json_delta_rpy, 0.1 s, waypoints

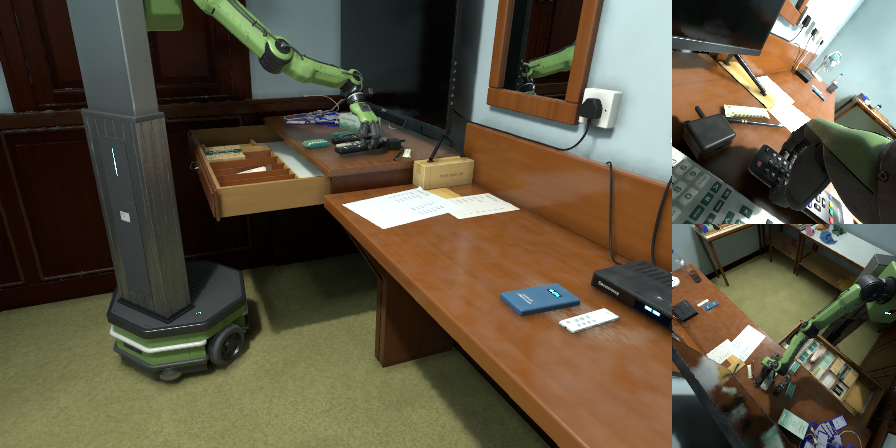R 372 -623 835, -5 1 -100, -48 -87 1, 39, tips 16 22 124, 23 76 125, 6 75 125, -10 42 57. Base. Camera -1063 -1362 1226, 79 48 -39, 52 -86 0

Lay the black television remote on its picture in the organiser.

{"arm": {"position": {"x": 0.0, "y": -0.1, "z": 71.6}, "rotation": {"roll": 1.9, "pitch": 5.0, "yaw": 0.1}, "grip": 0.25, "thumb": {"thumb_x": 2.7, "thumb_y": 33.6, "thumb_z": -11.7}, "index": {"index_x": -1.2, "index_y": -18.4, "index_z": -4.0}, "middle": {"middle_x": -0.5, "middle_y": -17.3, "middle_z": -5.4}, "ring": {"ring_x": 0.0, "ring_y": 0.9, "ring_z": -0.9}}}
